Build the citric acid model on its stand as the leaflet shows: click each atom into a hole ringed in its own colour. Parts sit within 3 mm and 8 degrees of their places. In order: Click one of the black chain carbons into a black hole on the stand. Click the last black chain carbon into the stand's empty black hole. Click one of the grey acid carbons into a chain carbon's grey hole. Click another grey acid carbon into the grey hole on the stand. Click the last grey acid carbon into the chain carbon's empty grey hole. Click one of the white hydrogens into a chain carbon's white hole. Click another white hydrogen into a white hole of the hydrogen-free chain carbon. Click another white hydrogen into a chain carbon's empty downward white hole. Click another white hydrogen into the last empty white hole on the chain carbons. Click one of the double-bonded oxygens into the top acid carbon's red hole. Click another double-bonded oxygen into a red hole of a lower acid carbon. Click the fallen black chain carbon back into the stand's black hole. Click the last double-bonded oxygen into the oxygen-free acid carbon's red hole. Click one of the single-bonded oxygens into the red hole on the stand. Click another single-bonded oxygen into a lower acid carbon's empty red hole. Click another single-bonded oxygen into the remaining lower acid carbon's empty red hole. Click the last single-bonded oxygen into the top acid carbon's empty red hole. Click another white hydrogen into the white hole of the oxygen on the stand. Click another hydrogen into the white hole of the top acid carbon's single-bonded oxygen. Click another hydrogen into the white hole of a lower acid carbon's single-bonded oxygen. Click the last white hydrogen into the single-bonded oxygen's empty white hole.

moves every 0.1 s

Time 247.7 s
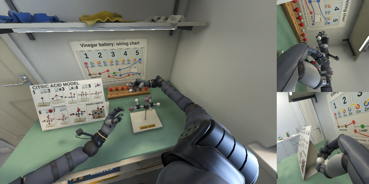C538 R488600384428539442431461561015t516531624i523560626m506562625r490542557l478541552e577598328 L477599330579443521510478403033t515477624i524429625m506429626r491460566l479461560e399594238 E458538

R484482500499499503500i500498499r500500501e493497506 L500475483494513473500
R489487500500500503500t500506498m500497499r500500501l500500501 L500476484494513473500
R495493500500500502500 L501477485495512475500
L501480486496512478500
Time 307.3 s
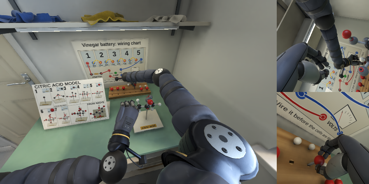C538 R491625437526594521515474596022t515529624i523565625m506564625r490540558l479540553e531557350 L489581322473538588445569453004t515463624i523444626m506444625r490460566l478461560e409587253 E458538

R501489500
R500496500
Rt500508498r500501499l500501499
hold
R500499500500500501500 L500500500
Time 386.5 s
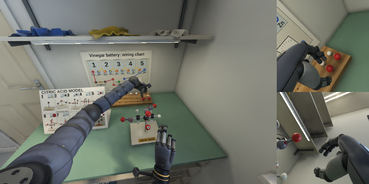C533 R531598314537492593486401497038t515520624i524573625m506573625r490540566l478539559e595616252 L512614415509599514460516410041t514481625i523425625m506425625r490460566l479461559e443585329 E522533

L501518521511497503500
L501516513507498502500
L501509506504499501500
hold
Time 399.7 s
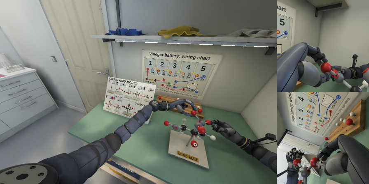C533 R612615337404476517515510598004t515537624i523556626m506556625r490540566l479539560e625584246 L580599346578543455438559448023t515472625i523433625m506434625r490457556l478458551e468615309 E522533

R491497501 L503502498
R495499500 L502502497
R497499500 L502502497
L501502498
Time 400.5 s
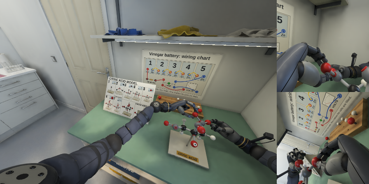C533 R610614338404476517515510598004t515537624i523556626m506556625r490540566l479539560e626583245 L582600344578544455437558448023t515472625i523433625m506434625r490457556l478458551e469615308 E522533

hold
Lt502488497i499505499m500506498r500500501l501501501
R496499500 L500501498t503478492i499510497m500510496
R495498500 L501502497500500499500t504468487i498515495m499515493
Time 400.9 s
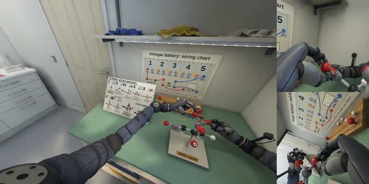C533 R610614338404476517515510598004t515537624i523556626m506556625r490540566l479539560e626583245 L582601344578544455437558448022t516471624i523433625m506434625r490457556l478459551e469616307 E522533

R494498501 L501503496i498516495
R493498501 L502504495500500499500t502469488m499515494
Rt499500500 L502504495r500500499
Rm500501502 Ll500500499
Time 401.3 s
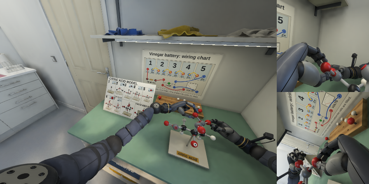C533 R610614338404476518516510598004t515537625i523556626m506556624r490540566l479539560e626583244 L582601344579542456439559448021t516470624i523433625m506435624r490457557l479459552e469617306 E522533

L502503496500501500500
hold
hold
R494498500 L501502497501502500500
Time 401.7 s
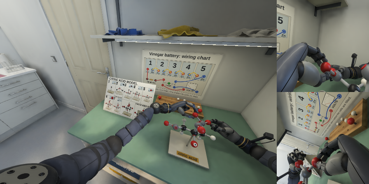C533 R610614338404476518516510598005t515537625i523556626m506555625r490540566l479539560e626583244 L582601344579542455439560448020t517470624i523433625m506435625r490457556l478459551e469617306 E522533

R495498500m500502503 L500501498502502499500
R496499500 L499499500502502498500
R497499499t500501500 L498499501501502498500
L499499501501502499500
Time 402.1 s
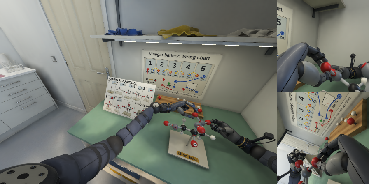C533 R611614338404476517515510598004t515537625i523556626m506556626r490540566l479539560e625583245 L582601344579541454439562451021t516470624i523433625m506435625r490457556l478459551e470616306 E522533

Rm500502501 L499499500t500477491i498513496m500512495l500499500
R494498501m500502500 L500501498t499479493i498512497m500511496
R492498501 L501503496
R491497501 L502504495t500477492
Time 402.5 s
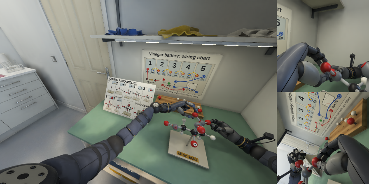C533 R610614338404476518516510598004t515538625i523556626m506556625r490540566l479539560e626583244 L582601344579541454439563452021t516470624i523433625m506435625r490457556l478458551e471616306 E522533

R490497501t500499500 L504506493t501474490i499514496m500513495
R489497501 L505507492t501471488i499516495m500515494
R488496501t501500500 L506508490t502470488i498517495
L506508490i498517494
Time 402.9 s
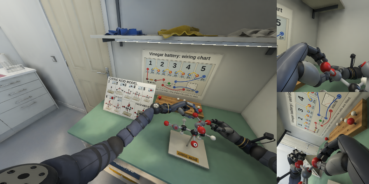C533 R610614338405477518517510598004t514537624i523556626m506555624r490540566l479539560e626582244 L582601343579540455440563451020t516469624i524433625m506434625r490457556l478458551e471617305 E522533

R488496501501498500500m501504503 Lt503470487i498516495
hold
hold
R486496501m500504504 L506508488499500502500t503468485i497518494m499519492
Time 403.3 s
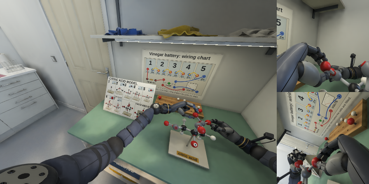C533 R610614338404477518516510598004t515537624i523556626m506555624r490540566l479539560e626582243 L582602343579540455440563451020t516468623i524431625m506433625r490457556l478458551e471617305 E522533

R485495502 L507509486t503468485i497519494
Rm500505504 L507509486499501502500i497520494
hold
Rm500504503 Lt503475488i497519494
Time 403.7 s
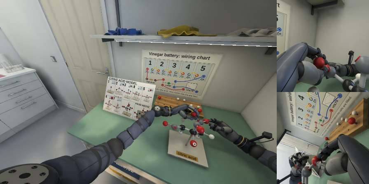C533 R608614338404477518516510598006t515537625i523556626m506560626r490540566l479539560e626582244 L583605340579541454439561450000t515456619i524440623m505445621r490457556l478458551e470618303 E522533

Rm500500502 Li498511497m500505499
R489496499 Lt504480491
Rm500499501 Lt503484493i498509497m500504499
R492497499m500498501 L500499498t501495498i499503499m500502499
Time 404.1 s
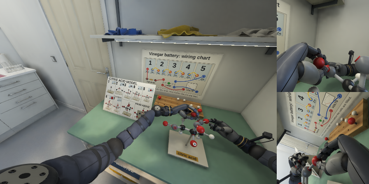C533 R609614338404477519517510598006t515537625i523556626m506560627r490540566l479539560e626582243 L583605340578542454438561450000t515456620i524440623m505444622r490457556l478458551e470618304 E522533

R494498499501499501500 L500500499t500501500i500499500m500500499
R497499499m501497500 Lt500502500i500498500m500498499
R500499499500499500500m501497499 Lt500503500i500497500m500497499
R501500500m500496499 Lt500504500i500497500m500496500
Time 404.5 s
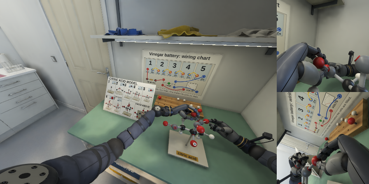C533 R610614338404477518517510598005t515537625i523556626m507559627r490540566l479539560e626583244 L584605340578542454438561450004t515459620i524437624m505442621r490457556l478458551e471618304 E522533

R502500500500500499500m500496498 Lt500518503i500487501m501486502r500502504l500502503
Rm499499499 L499498501t500523504i500486501m501482503r500501504l501503505
L500499502t500525503i500492501m501486503r500502507l501502506
L499499503t500519502i500499501m501495502
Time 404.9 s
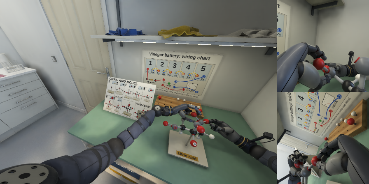C533 R610614338404478518517510598004t515537625i523556626m506555626r490540566l479539560e626583245 L584604341579542454439561450040t516480624i524424625m506425624r490459561l478461555e472618304 E522533

Rm500501500 Lt499513501r500501505l500500504
L499499502r500500502l500500502
L499498502t499502500m500501500r500500502
L499497502500500500500t499496500l501500501
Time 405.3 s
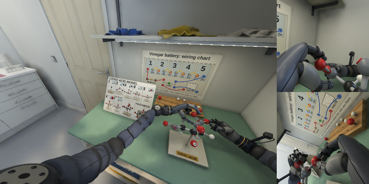C533 R610614338404478518517510598004t515537625i523556626m506556626r490540566l479539560e626583245 L584604341579541454439561450052t515492625i524425625m507425625r490460565l478461559e472618304 E522533

Lt500491500
L500499500t500491500
L500499500
Lt500497500
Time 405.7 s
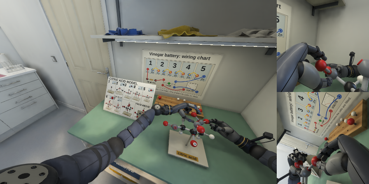C533 R610614338404478518517510598004t515537625i523556626m506556626r490540566l479539560e626583245 L584603342579542454439561450043t515484625i524425625m507425625r490460566l479461559e472617305 E522533

hold
R501500500500500501500 L499499501t500499500
R507500499500501502500 L495494505
R514498500499503505500 L490490509e491494509
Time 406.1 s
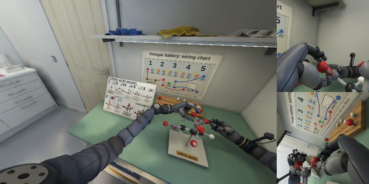C533 R612614338405476520518510598004t515537625i523556626m506556626r490540566l479539560e626583245 L583602343579541454439561450041t515482625i524425625m507425625r490460566l479461559e471617305 E522533

R517492504497505511500 L487488511e490493510
R517486508495508518500t500496500i500504500m500504500 L486488511
R516482512495509524500t500488500i500512500m500512500 L487488509503499502500
R516479514496510528500t500482500i500518500m500518500 L487488507506499503500
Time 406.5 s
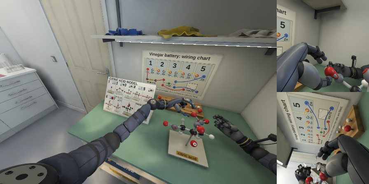C533 R620607343419451532524523594019t515530625i523564626m506564626r490540566l479539560e626585243 L577597348578544456438561451041t515482625i524425625m507425625r490460566l479461559e467614309 E522533

R513479516497509529500 L484486505509499505500
R513481516497508530500 L480484504511498507500
R512483516498507530500 L479484502512498507500
R511485515499507530500 L481486500511498507500
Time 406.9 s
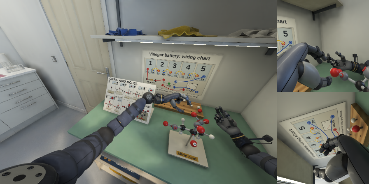C533 R628598350452423542521536591041t515519625i523575626m506575626r490540566l479539560e626587242 L569591349574558467433562460041t515482625i524425625m507425625r490460566l479461559e458610315 E522533

R511488515500506530500 L486489499508498506500
R511490514501505531500 L490492499506499504500
R510491514501505531500 L493495500504500502500
R510491514501504531500 L496497500503500501500
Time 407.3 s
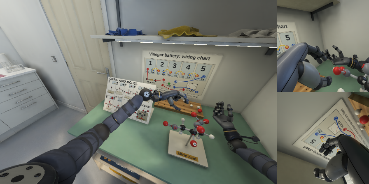C533 R633594356489411543511542590042t515519625i523575626m506575626r490540566l479539560e624590243 L564588349572564473430562463041t515482625i524425625m507425625r490460566l479461559e452607318 E522533

R510491514502503530500 L498498500
R510491513502503530500e496502506
R511490512501502531500
R511489513501501531500
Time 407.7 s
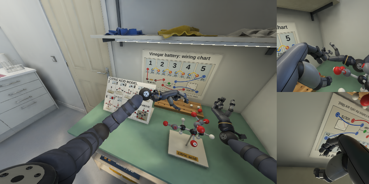C533 R640589362537417541493541591042t515519625i523575626m506575626r490540566l479539560e622591245 L564588350571565474430562464041t515482625i524425625m507425625r490460566l479461559e452607318 E522533

R511490512502500531500
R511491511502499531500
R511491510502498531500
R509491511504499530500
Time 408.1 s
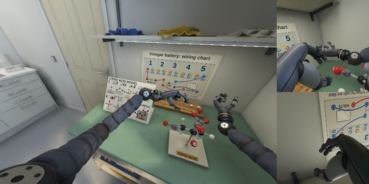C533 R646586367570441539474530592042t515519625i523575626m506575626r490540566l479539560e621591247 L564588350571565473430562464041t515482625i524425625m507425625r490460566l479461559e452607318 E522533

R505493513506501530500e494496513 L500500499
R501496515507502530500
R498499515507504530500
R496502515507505530500
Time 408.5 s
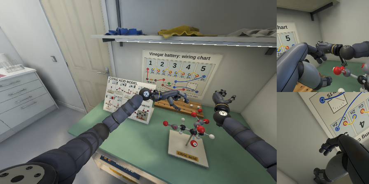C533 R648586373591474531470507595042t515519625i523575626m506575626r490540566l479539560e617590254 L564588349571565473430562464041t515482625i524425625m507425625r490460566l479461559e452607318 E522533

R494505514508506529500
R492507513508506529500
R489508512507506530500
R488509510506506530500
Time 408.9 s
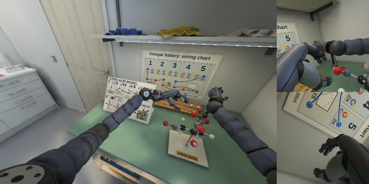C533 R644591378597514522480485597042t515519625i523575626m506575626r490540567l479539560e609591264 L564588349571565473430562464041t515482625i524425625m507425625r490460566l479461559e452607318 E522533

R488512508505505530500e487496514
R488515506505504530500e490496511
R489516505505503530500
R488517504505503530500
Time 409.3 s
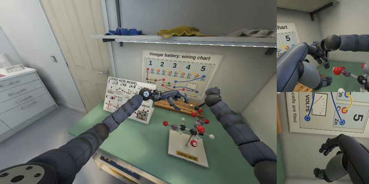C533 R639598381585550519494473596042t515519625i523575626m506575626r490540566l479539560e603590269 L564588349571565474430562464041t515482625i524425625m507425625r490460566l479461559e452607318 E522533

R489518502505503530500
R488518502505503530500
R490519501505503530500
R489519501505503530500
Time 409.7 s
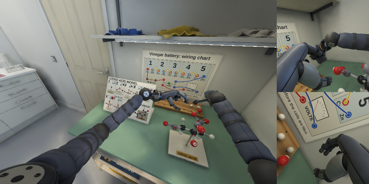C533 R632609382551583521514468593042t515519625i523575626m506575626r490540567l479539560e601591270 L564588349571565473430562464041t515482625i524425625m507425625r490460566l479461559e452607318 E522533

R490518500504503529500
R491517500503503527500
R492516500503503523500
R494515499503503519500
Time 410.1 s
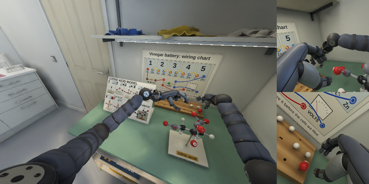C533 R627616382517595524531472591042t515519625i523575626m506575626r490540566l479539560e599592271 L564588349571565473430562464041t515482625i524425625m507425625r490460566l479461559e452607318 E522533

R496513499502502515500
R497509499502502511500
R498505500501501506500
hold
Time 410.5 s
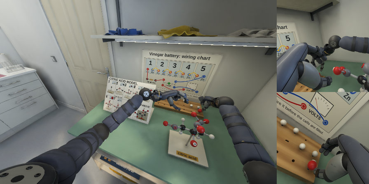C533 R625620382504597526536474590042t515519625i523575626m506575626r490540567l479539560e598594271 L564588349571565473430562464041t515482625i524425625m507425625r490460566l479461559e452607318 E522533

hold
hold
R501508501499500500500
R502517503497500501500
R501519504
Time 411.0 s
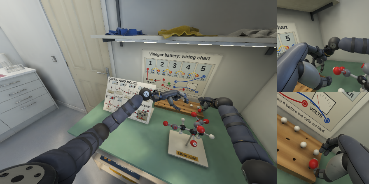C533 R626624383504597524536477590042t515519625i523575626m506575626r490540567l479539560e597593272 L564588349571565474430562464041t515482625i524425625m507425625r490460566l479461559e452607318 E522533

R500516503
R500515501
R501513501
R500508501
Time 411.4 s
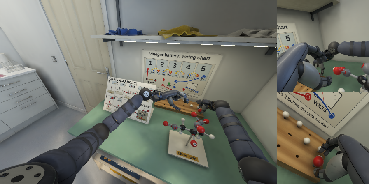C533 R626630384503597523536477590042t515519625i523575626m506575626r490540567l479539560e596593273 L564588349571565473430562464041t515482625i524425625m507425625r490460566l479461559e452607318 E522533

hold
hold
Rt500505500i500496500m500495500
Rt500506500i500495500m500494500
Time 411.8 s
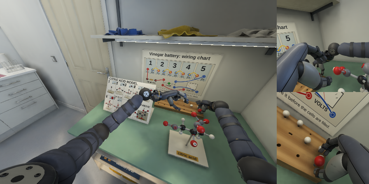C533 R626631384504597523536477590040t515520625i523574626m506574626r490540567l479539560e595593273 L564588349571565473430562464041t515482625i524425625m507425625r490460566l479461559e452607318 E522533

Rt500506500i500495500m500494500
Rt500505500i500495500m500494500
Rt500505500i500495500m500494500
Rt500504500i500495500m500494500
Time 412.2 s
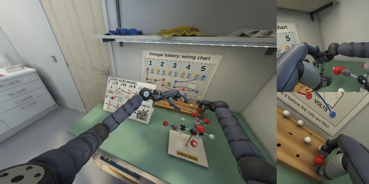C533 R626631384503597523536477590026t515526625i523568626m506566626r490540567l479539560e595593273 L564588349571565473430562464041t515482625i524425625m507425625r490460566l479461559e452607318 E522533

Rt499500500i500499500m500494500
Rt500505499i500498499m500498499r500500499l500500499
Rt500510498i500496499m500498498r500500497l500500497
Rt501508498i500497499m500499498l501500497
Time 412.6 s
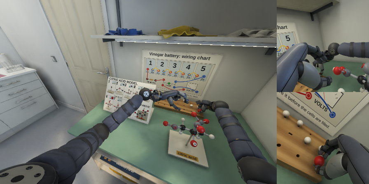C533 R626631384504597523536477590024t515527625i524566625m506564626r490540565l478539559e595593273 L564588349571565473430562464041t515482625i524425625m507425625r490460566l479461559e452607318 E522533

Rt501508498i500496499m500497498r500500497
Ri499496499m500496499r500500497l501501497
Rr500500497
hold
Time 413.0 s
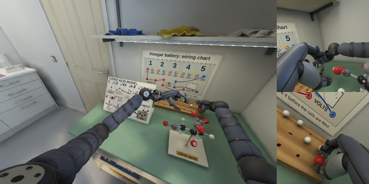C533 R626631384503597523536477590023t516528624i524566625m506565625r490540562l479540556e595593273 L564588349571565473430562464041t515482625i524425625m507425625r490460566l479461559e452607318 E522533

Rr500501498l500501498
Rr500501498
Rt500508498
R500495500m500496498r500501498l500500499
R500488500i499495499
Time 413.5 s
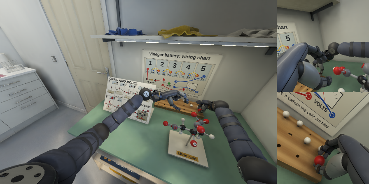C533 R626630384503597523536477590023t515528624i524566625m506564625r490541558l479541553e595593273 L564588349571565473430562464041t515482625i524425625m507425625r490460566l479461559e452607318 E522533

R501482500
R501481500t501509498r499501499l500501499
R500485500m500496499
hold
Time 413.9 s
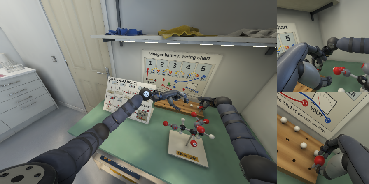C533 R626623384504597523536477590023t516528624i524566625m506564625r490542557l478542552e597591274 L564588349571565473430562464041t515482625i524425625m507425625r490460566l479461559e452607318 E522533

Rr500501499
hold
Rt501510498l500500499
R496495500500498499500 L499505498498499501500t500495500i500505500m500505500
R490487500501494497500 L498514494494498501500
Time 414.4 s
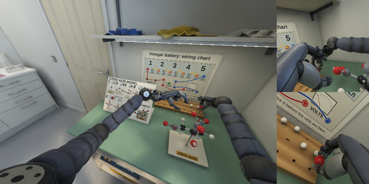C533 R625622384504597523535477591023t516528624i524566625m506564626r490543556l478542551e597591273 L564588349571565473430561463039t515481625i524426625m507426625r490460566l479461559e452607317 E522533

R480479500503491495500 L491523490489496500500t500495500i500505500m500505500
R469474499504487494500e505508492 L479527487485494500500t500495500i500505500m500505500
R458471497504484493500e505508492 L464520490481492500500t500495500i500505500m500505500
R451469496504482493500 L450508496479490500500t500495500i500506500m500505500
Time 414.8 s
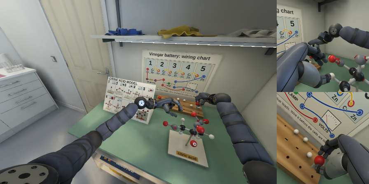C533 R613612384508595529516470594023t516528625i524566625m506564626r490543556l478542551e598594270 L555598344574558466434551445026t515474625i524433626m507433625r490460566l479461559e441615310 E522533

R448469494504482493500 L442497500479490500500t500495500i500506500m500505500
R447469492504481493500 L441489503480490500500t500495500i500506500m500505500
R447469489503481493500 L442484505481490501500t500495500i500506500m500505500
R447470488503481493500 L443481505482489501500t500495500i500505500m500505500
